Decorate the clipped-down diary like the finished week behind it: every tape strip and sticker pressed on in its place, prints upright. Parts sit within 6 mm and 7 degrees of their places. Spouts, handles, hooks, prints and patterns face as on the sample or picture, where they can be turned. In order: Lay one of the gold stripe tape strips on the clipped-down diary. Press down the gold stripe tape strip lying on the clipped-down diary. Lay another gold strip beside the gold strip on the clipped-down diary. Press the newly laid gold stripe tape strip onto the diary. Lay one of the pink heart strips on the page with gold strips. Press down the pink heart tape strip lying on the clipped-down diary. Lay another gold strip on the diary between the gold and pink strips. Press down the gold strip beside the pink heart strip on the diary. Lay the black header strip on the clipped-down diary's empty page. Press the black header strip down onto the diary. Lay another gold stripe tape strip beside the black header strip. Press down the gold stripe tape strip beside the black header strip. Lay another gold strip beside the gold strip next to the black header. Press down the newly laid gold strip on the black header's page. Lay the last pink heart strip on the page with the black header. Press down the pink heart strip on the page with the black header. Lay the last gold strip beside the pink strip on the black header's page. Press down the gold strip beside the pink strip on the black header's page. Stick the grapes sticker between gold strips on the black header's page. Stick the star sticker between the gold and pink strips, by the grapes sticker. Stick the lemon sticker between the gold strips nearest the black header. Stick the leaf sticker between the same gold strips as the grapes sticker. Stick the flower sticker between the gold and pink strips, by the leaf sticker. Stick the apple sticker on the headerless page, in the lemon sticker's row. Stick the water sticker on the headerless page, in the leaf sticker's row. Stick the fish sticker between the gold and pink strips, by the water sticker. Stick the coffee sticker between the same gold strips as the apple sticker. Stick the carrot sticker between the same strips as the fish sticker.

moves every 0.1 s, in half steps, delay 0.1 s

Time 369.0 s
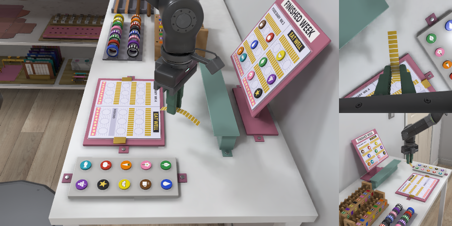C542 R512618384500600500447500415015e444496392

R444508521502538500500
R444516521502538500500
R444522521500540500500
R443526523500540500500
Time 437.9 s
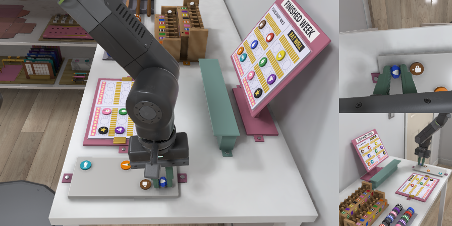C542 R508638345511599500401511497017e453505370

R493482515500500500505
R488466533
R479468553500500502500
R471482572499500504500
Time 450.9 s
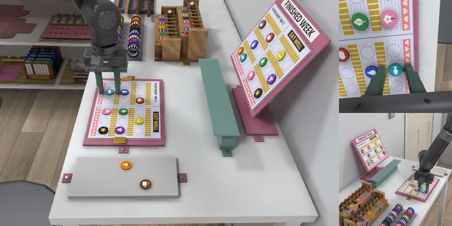C542 R469638424500600500400500497036e432494420

R514484500500500498500
R524490500501500496500
R524498500
R518504499500498498500
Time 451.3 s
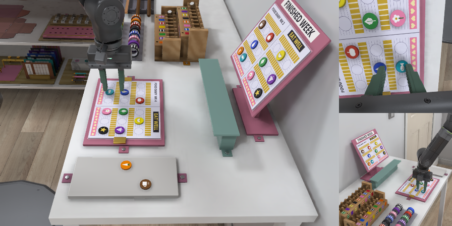C542 R472635424502600500400502497036e431493419

R508510499
R502512498500500498500
R498512498
R498510500500500500500
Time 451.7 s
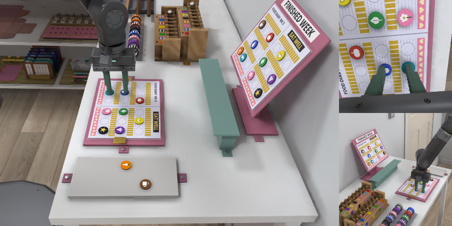C542 R474637425503600500400503496036e434495419

R498514500499500506500
R498516500499500508500
R498516500
R498516500500500498500
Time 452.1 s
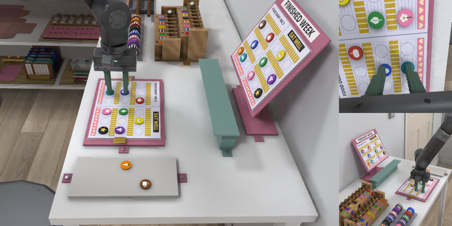C542 R474638425499600500400499496035e435496420

hold
hold
R498500500
R499482496500500500497
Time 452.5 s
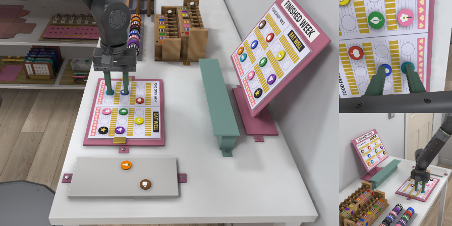C542 R474638425500600500400500496036e434496420

R502472486
R505472470
R513480449
R520486430
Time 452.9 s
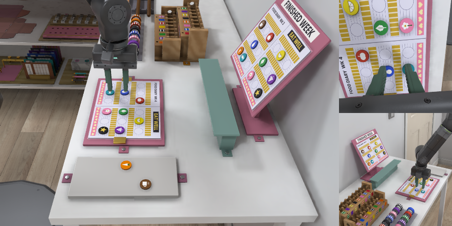C542 R476633420500600500400500496032e432493416

R525490411
R529492399
R532496394
R532498394
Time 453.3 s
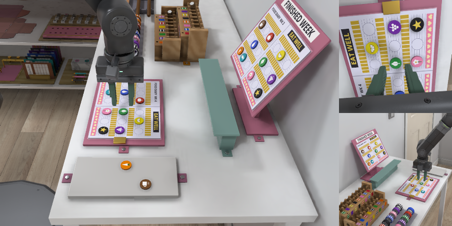C542 R482631401500600500400500496032e436492405

R530500394
R530502394
R530504394
R530504394
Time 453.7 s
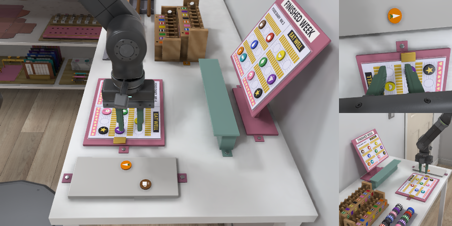C542 R489632377500600500400500496032e441493391

R530504396
R530506398
R527508411
R520508428
